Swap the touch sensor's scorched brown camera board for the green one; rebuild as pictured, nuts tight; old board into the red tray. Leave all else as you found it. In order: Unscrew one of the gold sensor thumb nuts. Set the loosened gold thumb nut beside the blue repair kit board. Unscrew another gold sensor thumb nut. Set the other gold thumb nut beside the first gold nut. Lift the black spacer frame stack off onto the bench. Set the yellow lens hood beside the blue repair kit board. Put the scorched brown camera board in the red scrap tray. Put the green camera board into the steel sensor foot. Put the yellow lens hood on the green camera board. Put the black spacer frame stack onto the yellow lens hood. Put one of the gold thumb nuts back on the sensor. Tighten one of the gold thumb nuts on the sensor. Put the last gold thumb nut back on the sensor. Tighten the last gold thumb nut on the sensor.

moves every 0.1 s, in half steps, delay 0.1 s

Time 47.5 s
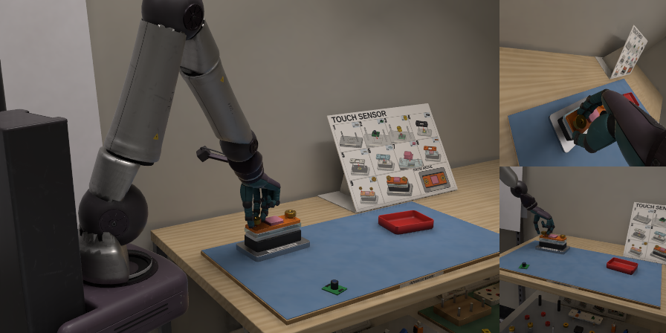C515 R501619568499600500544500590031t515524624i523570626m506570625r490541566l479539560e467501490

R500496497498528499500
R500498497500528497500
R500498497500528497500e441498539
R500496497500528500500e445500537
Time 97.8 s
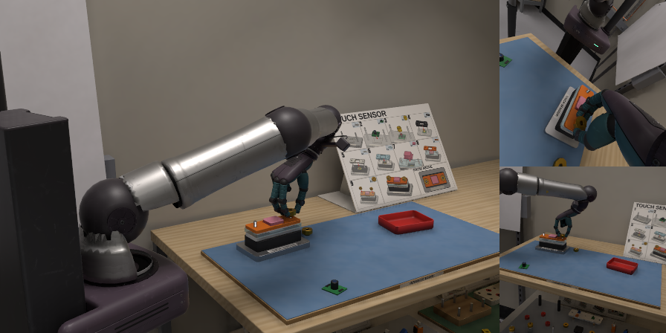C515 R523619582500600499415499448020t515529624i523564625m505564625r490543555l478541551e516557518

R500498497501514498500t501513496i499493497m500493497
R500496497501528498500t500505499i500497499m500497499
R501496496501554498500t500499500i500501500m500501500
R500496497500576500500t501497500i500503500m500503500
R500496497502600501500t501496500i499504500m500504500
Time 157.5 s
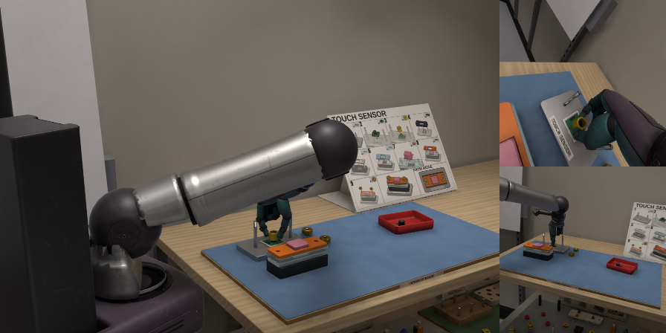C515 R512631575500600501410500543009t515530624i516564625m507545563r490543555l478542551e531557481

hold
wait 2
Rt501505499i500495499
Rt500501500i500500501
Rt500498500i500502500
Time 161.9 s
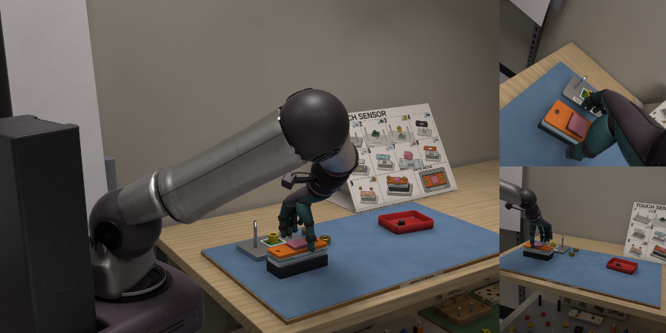C515 R524625547500600500448500585079t515499624i521592625m504594625r488595622l472594607e522541446

R498550499t500502500i500499500m500499500
R498542499i501500500
R498532499i500501500
R498520499t500499500
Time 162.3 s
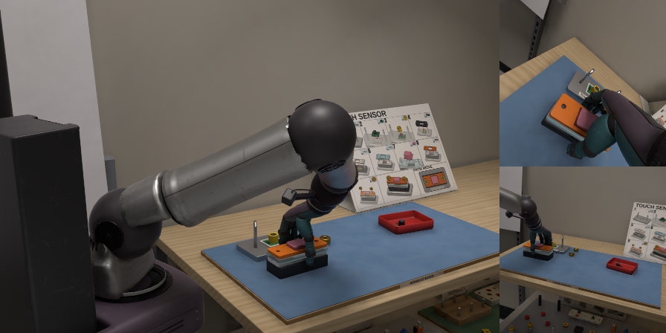C515 R525632547499600500448500585076t515501624i521592625m504592625r488593621l472594607e524544447

hold
hold
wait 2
Rt502515500i500488501m500490500
Rt502518500i501488501m499492501
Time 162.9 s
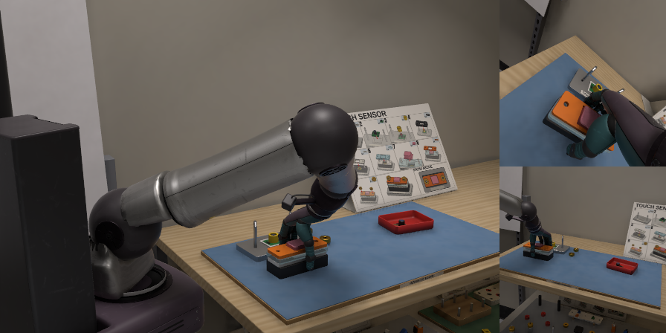C515 R525634547500600500448500585076t515501625i521592625m504592625r488593621l472594607e524545448

Rt502516500i501488500m499492501
Rt501509500i501489500m500492501
Rt502514499i500488499m500492500
Rt502515499i500488499m500491500
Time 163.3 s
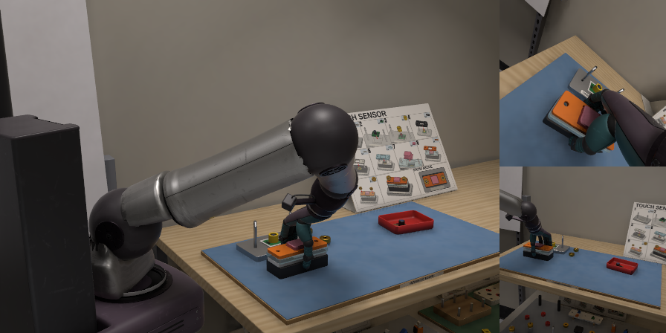C515 R525634547500600500448500585054t517513625i522582626m503582627r488593621l472594607e524545448

Rt502517499i500488499m500490499
Rt502518499
hold
R497498497500502500500
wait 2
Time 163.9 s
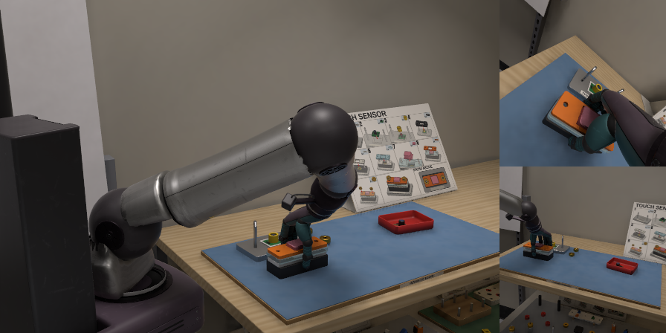C515 R525634547500600500448500585053t517513626i522581626m503581627r488593621l472594607e524545448

hold
R498490499
R498480499
R497462503
R495444509
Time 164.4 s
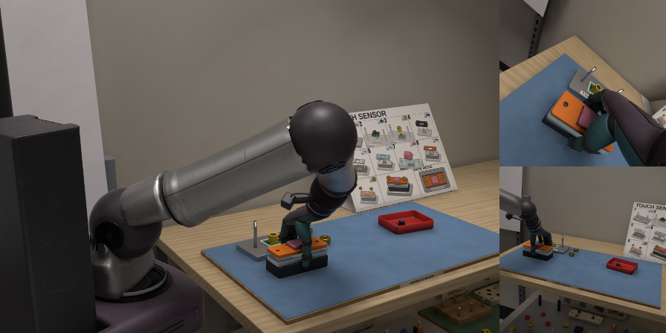C515 R524633547500600500448500586053t518512626i522580626m503580627r488593621l472594607e524544447

R490428521500498500500e486474507
R483420533
R479420547
R474428559500498500500
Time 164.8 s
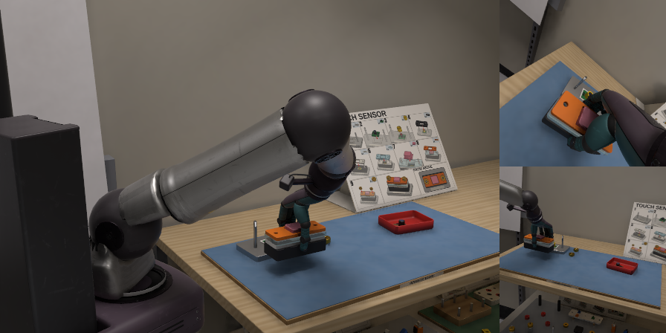C515 R523623550500600500448500585053t519512626i522580626m503580627r488593621l472594607e521540448

R469438568
R467448574500496500500
R465460575
R465472573500496500500
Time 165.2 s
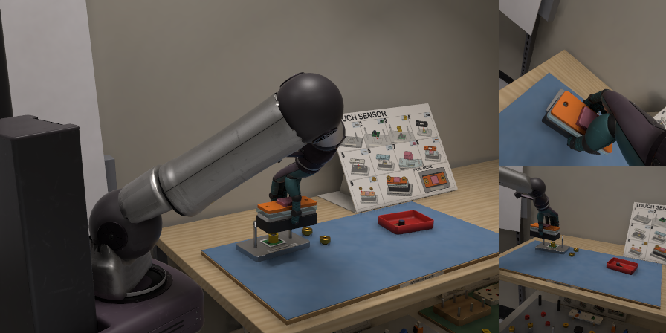C515 R518611563500600500446500584053t519512626i522580626m503580627r488593621l472594607e520534460

R471488562
R476500550
R484510531
R490512518
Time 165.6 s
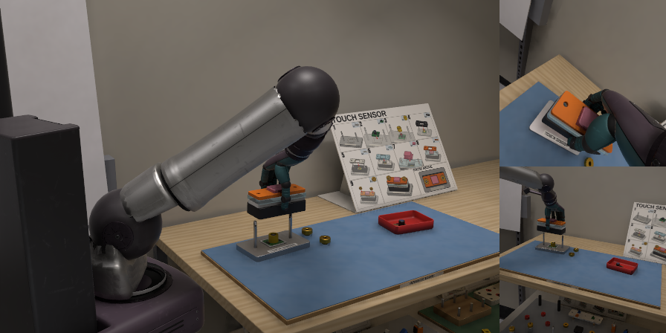C515 R513610573500600499445500584053t519512626i522580626m503580627r488593621l472594607e521534469

R495508506503500500500
hold
hold
hold
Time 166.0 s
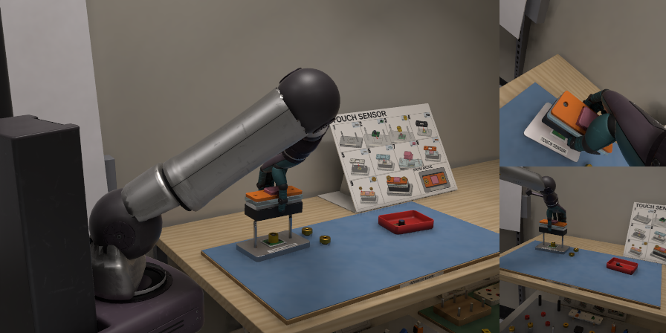C515 R513612575500600500445500584053t519512626i522580626m503580627r488593621l472594607e521535470

R498500499500498500500
R497504500500496497500
R497508500500494497500
R496510502498494496500
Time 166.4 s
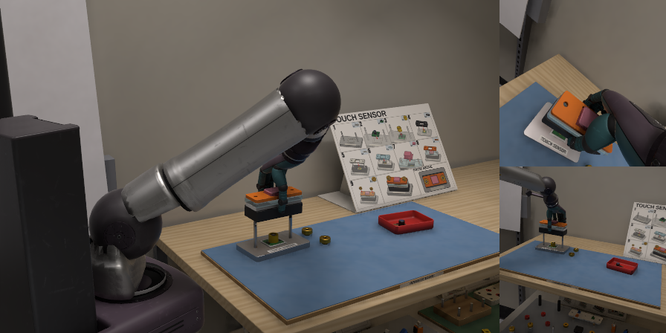C515 R512613575500600500444500583053t519512626i522580626m503580627r488593621l472594607e521535470

R497510500
R497512500
R498514499
R498518499
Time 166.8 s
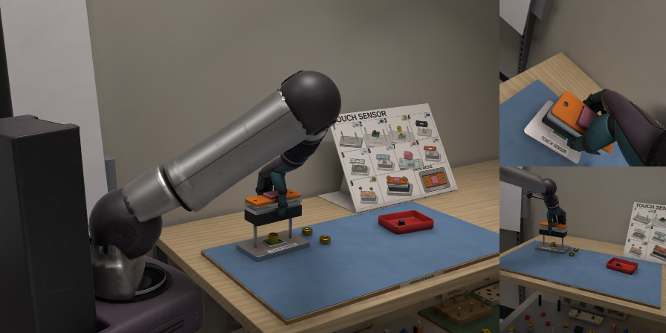C515 R512615576502600499442501582053t519512626i522580626m503580627r488593621l472594607e522536472

R498524499
R498530499
R500532497
R500534497
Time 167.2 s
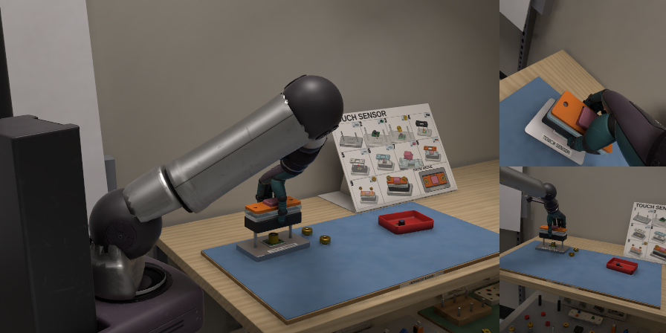C515 R512620576502600499442501582053t519512626i522580626m503580627r488593621l472594607e523538472

R498534499
R498534499
R498532499
R498530499
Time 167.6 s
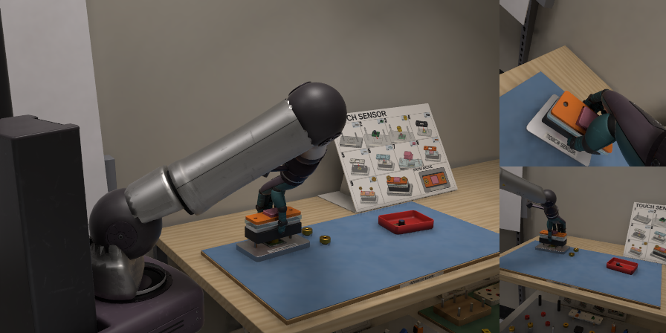C515 R512627576501600499442501582053t519512626i522580626m503580627r488593621l472594607e525541474

R500524497
R500518497
hold
hold
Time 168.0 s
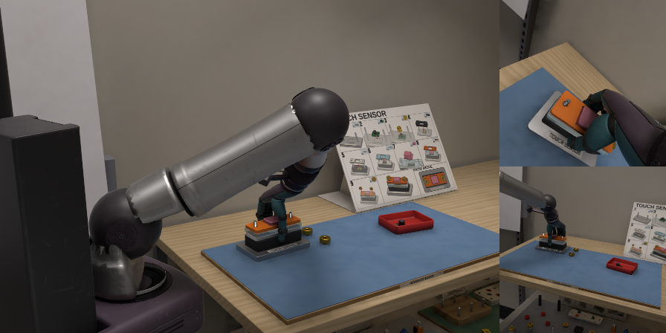C515 R512631576502600499442501582053t519512626i522580626m503580627r488593621l472594607e526543475

hold
R498502499t500509500i500494500m500496500
Rt500499500i500499500m500499500
R498500499t500498500i500502500m500502500r500502500l500502499
R500498497t500496501i500505500m500505500r500505500l500504498
R500490497t499490500i500514499m500514499r500508500l500506497e502504494
R498476499t497488499i499512499m500513498r500503500l500504498
R498458499t497493498i499507499m501508498r500497500l499500500
